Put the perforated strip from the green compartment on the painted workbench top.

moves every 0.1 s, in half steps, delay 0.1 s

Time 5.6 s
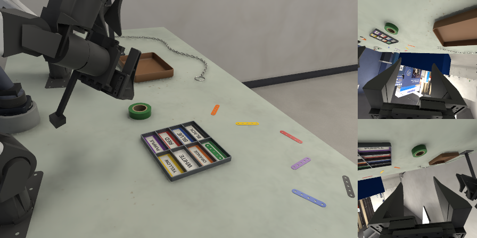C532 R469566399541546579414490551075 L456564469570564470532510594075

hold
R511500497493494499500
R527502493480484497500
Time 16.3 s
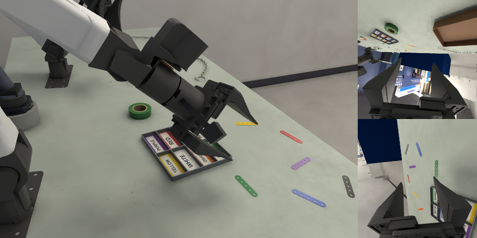C532 R532569356579559517452577459074 L456564469570564470532510594075

hold
hold
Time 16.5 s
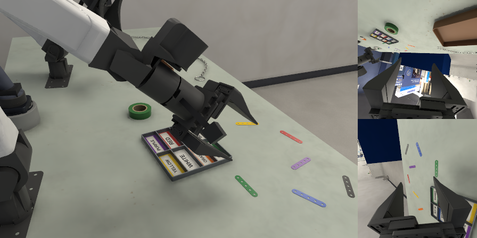C532 R532569356579559517452577459074 L456564469570564470532510594075

done
